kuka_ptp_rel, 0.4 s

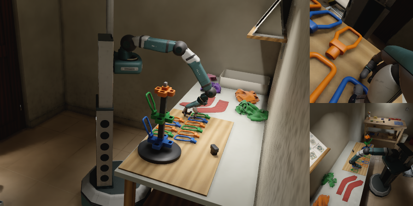R joints 23 83 61 73 -167, 474 -200 864, -8 -11 -99, -84 55 0, 7, tips 18 31 107, 18 62 108, 6 43 74. Torso joints 848. Base. Camera -153 -1931 1727, 20 90 -39, 98 -18 7

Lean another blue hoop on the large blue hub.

PTP_REL {A1 0.01, A2 1.50, A3 -1.59, A4 0.10, A5 -0.01}
GRIP(0.0)
SET_thumb({thumb_x 0.0, thumb_y 4.0, thumb_z -0.4})
SET_index({index_x 1.1, index_y -7.2, index_z -0.3})
